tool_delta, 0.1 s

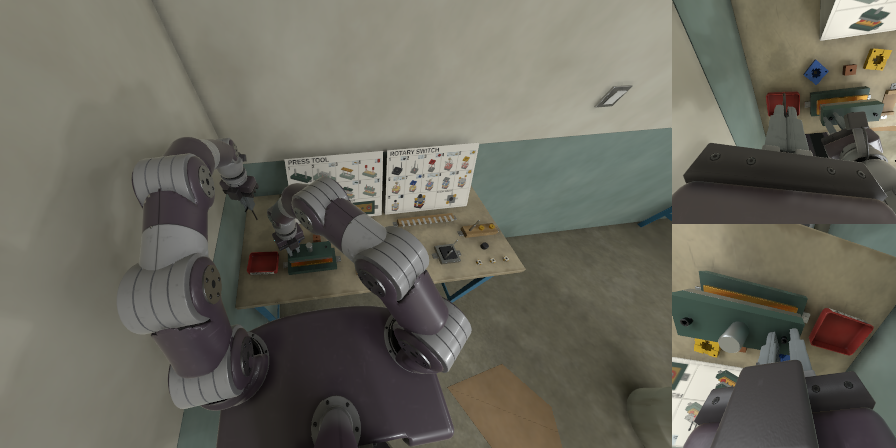R -161 752 397, 1 100 -1, -85 0 -53, 19. L -299 602 493, 0 100 1, 98 1 -17, 4. Camera 880, 0 82 57, 100 0 0

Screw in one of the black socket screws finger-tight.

R500499500499500500481 L500500500500500500496
